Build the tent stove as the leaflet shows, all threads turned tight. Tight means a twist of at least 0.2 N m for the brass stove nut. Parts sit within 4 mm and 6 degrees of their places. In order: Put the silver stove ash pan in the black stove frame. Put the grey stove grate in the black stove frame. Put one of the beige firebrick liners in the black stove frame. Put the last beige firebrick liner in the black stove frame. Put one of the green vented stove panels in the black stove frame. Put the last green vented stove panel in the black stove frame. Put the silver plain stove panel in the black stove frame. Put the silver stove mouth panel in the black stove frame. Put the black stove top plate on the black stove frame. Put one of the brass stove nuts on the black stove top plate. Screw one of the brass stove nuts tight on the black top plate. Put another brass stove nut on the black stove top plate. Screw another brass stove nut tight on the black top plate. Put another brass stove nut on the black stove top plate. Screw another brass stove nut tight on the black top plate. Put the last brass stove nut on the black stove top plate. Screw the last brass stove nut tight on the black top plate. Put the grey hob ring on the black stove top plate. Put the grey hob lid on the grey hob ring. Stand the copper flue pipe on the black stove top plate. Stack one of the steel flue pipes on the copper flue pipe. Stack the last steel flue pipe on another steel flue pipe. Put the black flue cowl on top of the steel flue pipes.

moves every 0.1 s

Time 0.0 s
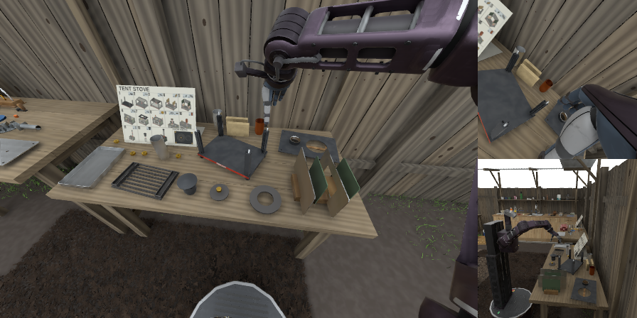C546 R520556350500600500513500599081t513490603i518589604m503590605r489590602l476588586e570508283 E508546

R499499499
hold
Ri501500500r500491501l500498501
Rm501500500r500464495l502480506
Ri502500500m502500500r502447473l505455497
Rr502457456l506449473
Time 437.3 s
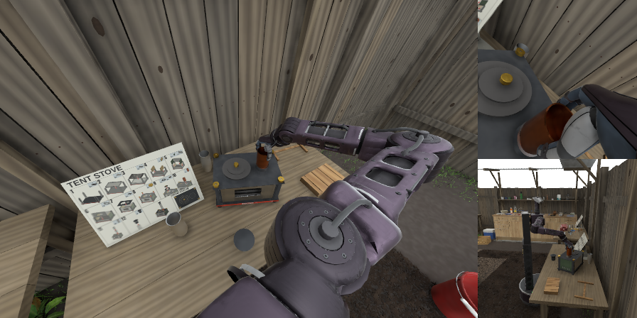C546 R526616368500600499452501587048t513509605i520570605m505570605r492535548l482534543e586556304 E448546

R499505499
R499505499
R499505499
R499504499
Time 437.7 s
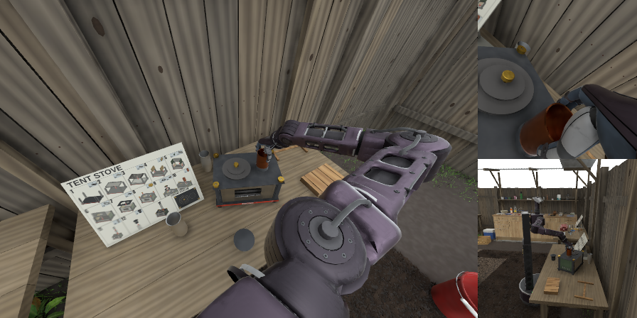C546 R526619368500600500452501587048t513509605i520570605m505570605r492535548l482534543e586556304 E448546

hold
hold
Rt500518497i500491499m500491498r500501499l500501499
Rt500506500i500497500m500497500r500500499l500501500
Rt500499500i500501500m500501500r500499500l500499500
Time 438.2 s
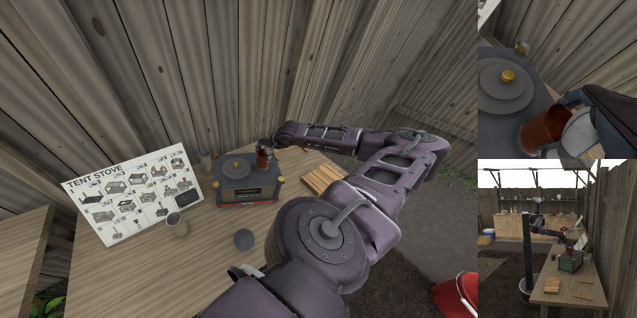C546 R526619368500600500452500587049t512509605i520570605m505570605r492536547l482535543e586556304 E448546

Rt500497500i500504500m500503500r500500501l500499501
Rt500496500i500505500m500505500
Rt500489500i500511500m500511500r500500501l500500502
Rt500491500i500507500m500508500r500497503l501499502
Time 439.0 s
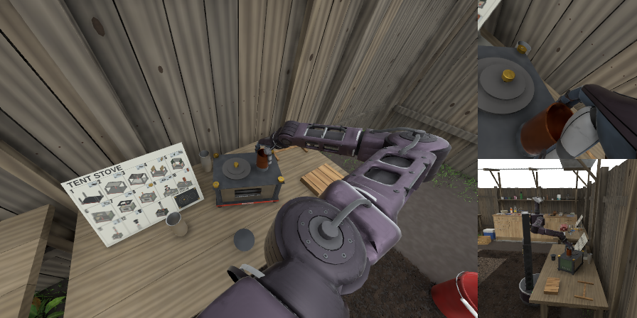C546 R526619368500600499452501587071t512497605i520581606m505581605r492534553l482533548e586556304 E448546

Rl500500501
Rr500500502l500500501
hold
R499493499t500497500i500504500m500504500e501503498
R499482499
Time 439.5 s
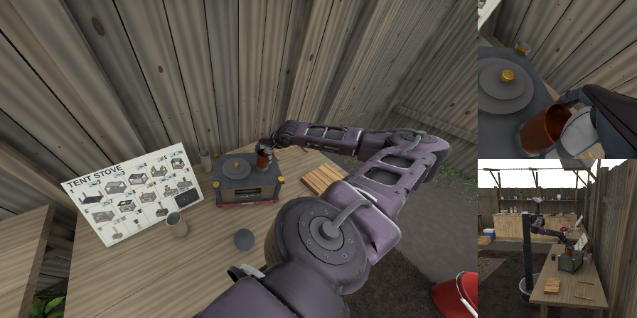C546 R526618368500600499452501588075t512495605i520583606m505583606r492534555l482533550e586557304 E448546

R498472500
R496468500
R485470505501499500500
R469474513502499501500
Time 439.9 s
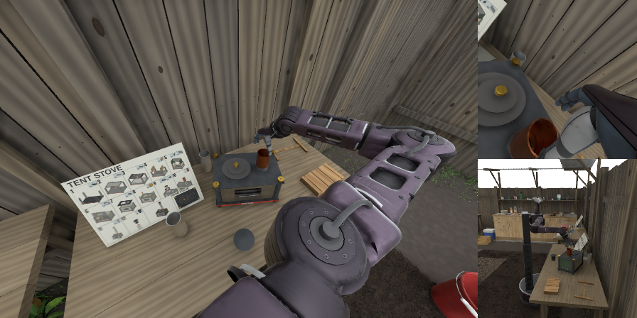C546 R523606369500600500451500587078t512494605i520585605m505585605r492534555l482533550e586556304 E448546

R452484520502500501500
R441495525503500501500
R435506527503500501500
R433513528504500502500
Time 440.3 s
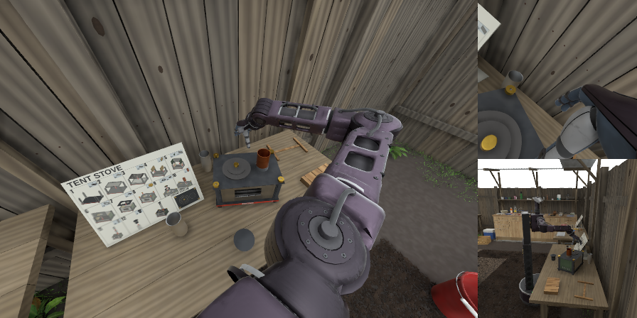C546 R501605379499600503451496587078t512494605i520585605m505585605r492534555l482533550e573554319 E448546

R435516527504500502500
R435517527504500502500
R436519527504500502500e440502530
R437522526505500503500e436504525
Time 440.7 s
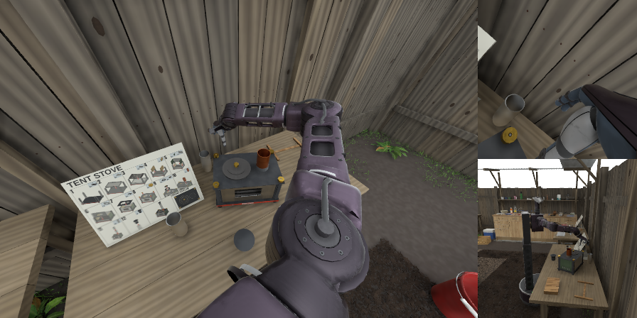C546 R479611389496600507451492587078t512494605i520585605m505585605r492534555l482533550e551555333 E448546

R441528525505500503500
R446537522504500502500
R457545518504500501500
R471547512503500501500
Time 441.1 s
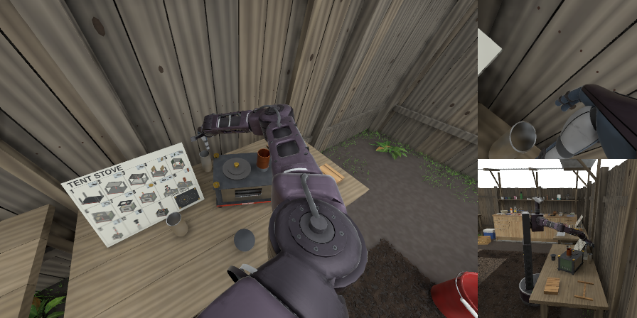C546 R457627398494599512451486586078t512494605i520585605m505585605r492534555l482533550e527560339 E448546

R484541507503500501500
R494529503502500501500
R499516500
R501506499
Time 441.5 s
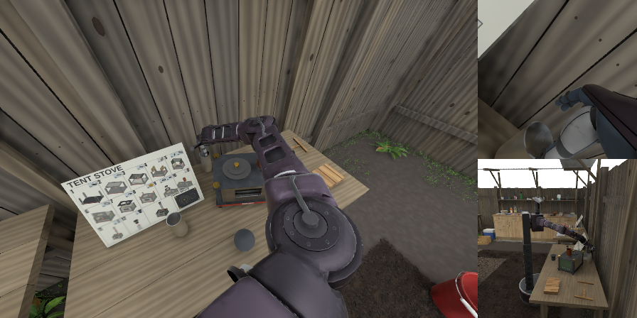C546 R454637400493599513451485586078t512494605i520585605m505585605r492534555l482533550e518568338 E448546

hold
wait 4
R502499498
R502498498
hold
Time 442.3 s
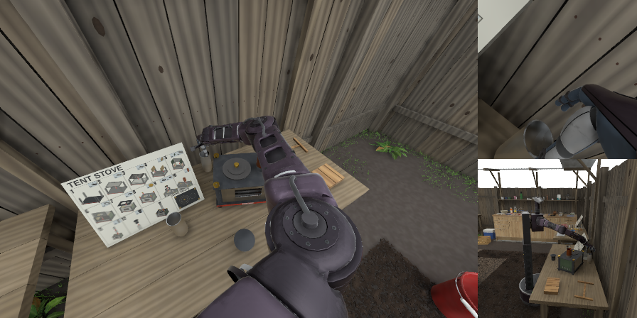C546 R454637400493599514452484586078t512494605i520585605m505585605r492534555l482533550e518568338 E448546

hold
hold
R500509498
R500519498
R501527498e487514497
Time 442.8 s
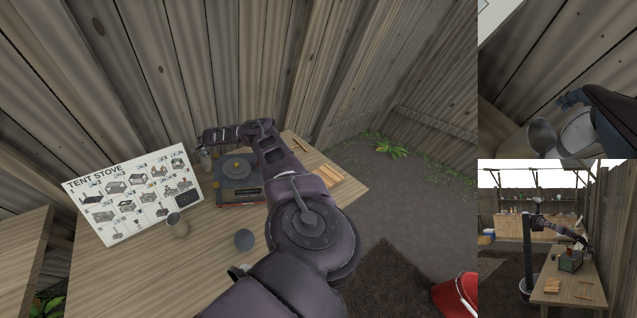C546 R454641400493599514451484586078t512494605i520585605m505585605r492534555l482533550e517570337 E448546

R500528499
R500523499
R500515498
R501507498
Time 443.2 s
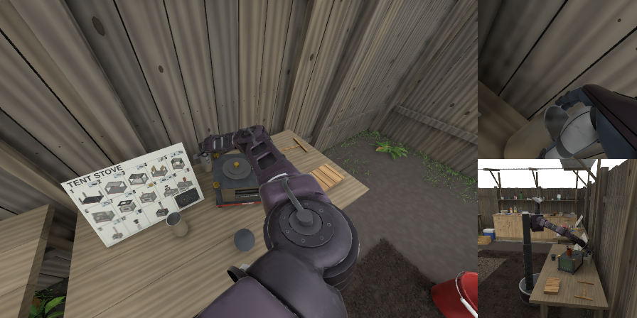C546 R455650400493599514452485586078t512494605i520585605m505585605r492534555l482533550e513575335 E448546

hold
hold
hold
Rt501511500i500489500m500489500
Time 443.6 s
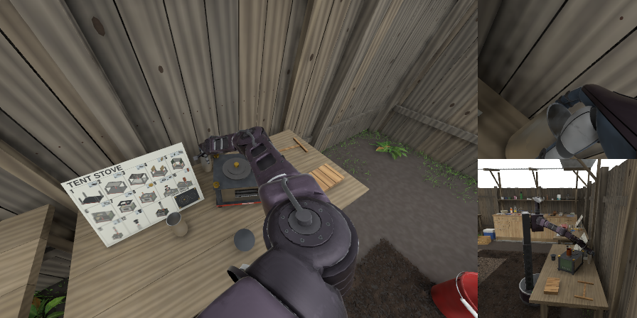C546 R455651400493599514452485586078t512494605i520585605m505585605r492534555l482533550e512576335 E448546

hold
Rt500509499i500490499m500489499
Rt500508499i500490499m500489499
R500499499t500504500i500495500m500495500
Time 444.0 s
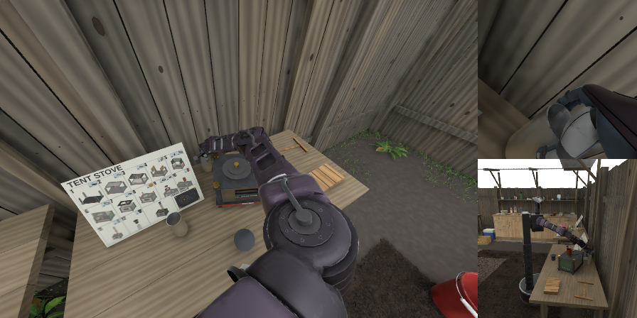C546 R455651400493599514452484586051t513506604i520570605m505570605r492534555l482533550e512576335 E448546

Rt500501500i500499500m500500501
Rt500510500i499497500m500498500r500500499
Rt501519498i499492499m500493498r500500498l500500498
Rt501525496i499488499m500489497r500500497l501500498
hold
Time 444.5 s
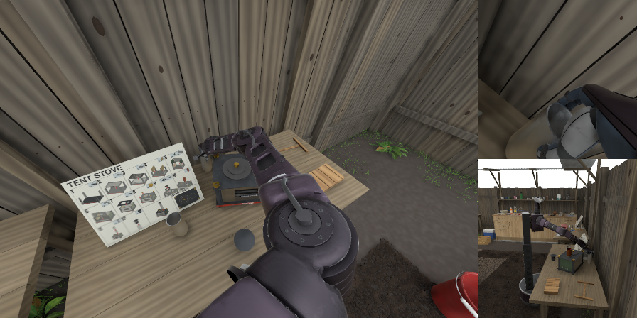C546 R455651400493599514452485586049t513508605i520570605m505570605r492534554l482533549e512576335 E448546

Rt502524496i499487499m500488498r500500498l501500498
Rr499500498
Rr499500498l500500498
hold
Rr500500498l500500498
R500497498
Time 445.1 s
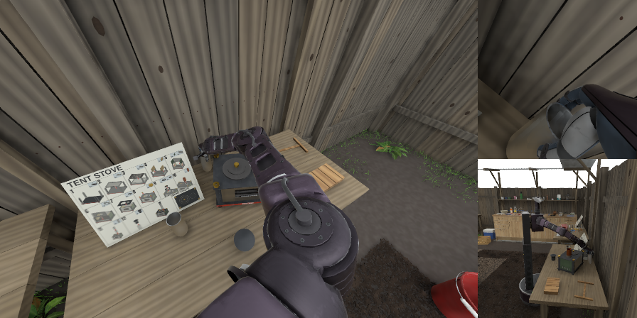C546 R455651400493599514452485586048t513509605i520570605m506570605r492533550l482533545e512576335 E448546

R500490498
R500480499r500501498l500501499
R500469499
R500459498
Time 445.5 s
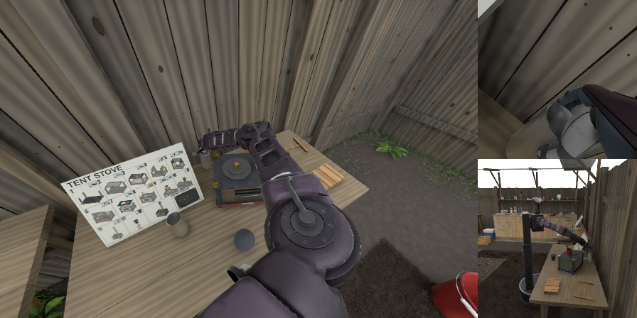C546 R455643400493599514452484586048t513508605i520570605m506569605r492534548l482534544e515572337 E448546

R500447498
R500436498e521467506
R500428498e521465504
R501427498e517466503
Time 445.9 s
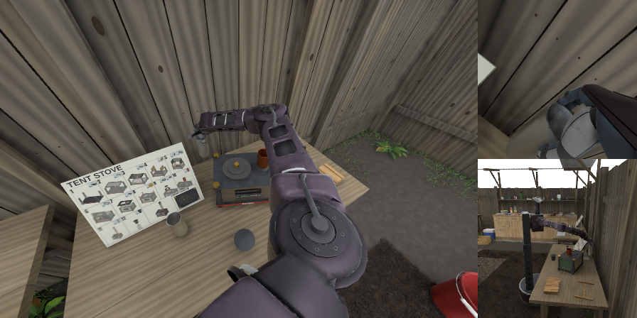C546 R454618400493599514452484586048t513508605i520570605m506569605r492534548l482534544e523560339 E448546

R505428496e519470500
R511430494e522472498
R523434488
R535443483
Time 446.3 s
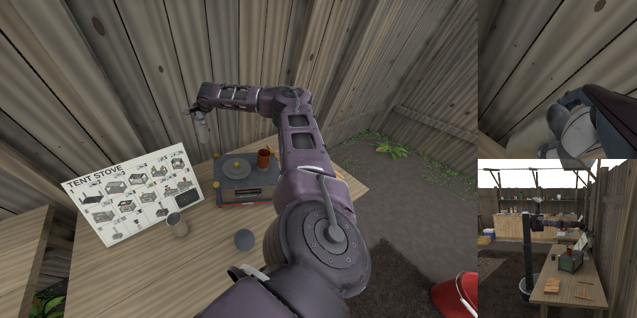C546 R459595398493599514452484586048t513508605i520570605m506569605r492534548l482534544e533549338 E448546

R548457477
R558469474
R563484471
R565493470
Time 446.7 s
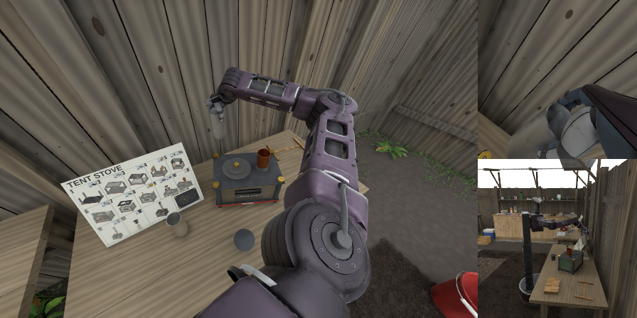C546 R482582387492599514452484586048t513508605i520570605m506569605r492534548l482534544e554549332 E448546

R566498469
R565499470
R566501470e551523454
R564502471e544527452
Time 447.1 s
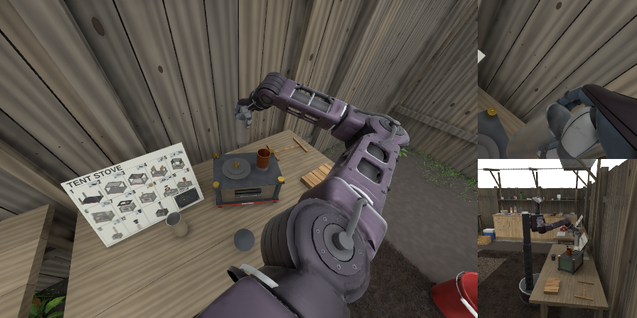C546 R508582376492599515452484586048t513508605i520570605m506569605r492534548l482534544e576556317 E448546

R558504473
R549506477499500500500
R535507484
R521507491
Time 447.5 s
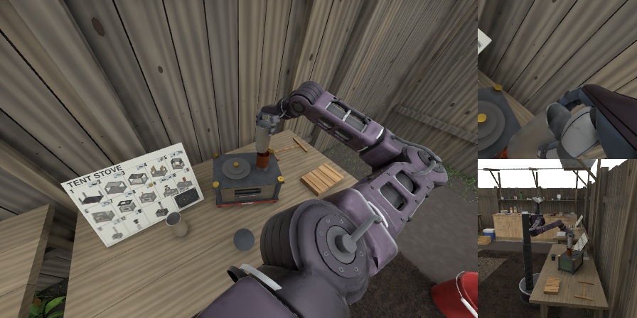C546 R525584368492599514452484586048t513508605i520570605m506569605r492534548l482534544e587564300 E448546

R509505496
hold
hold
hold
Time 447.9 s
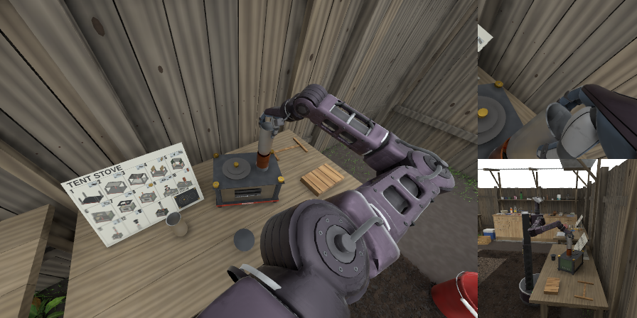C546 R527585368492599514452484586048t513508605i520570605m506569605r492534548l482534544e589565298 E448546

hold
hold
R498499500
R497500500
R497500500
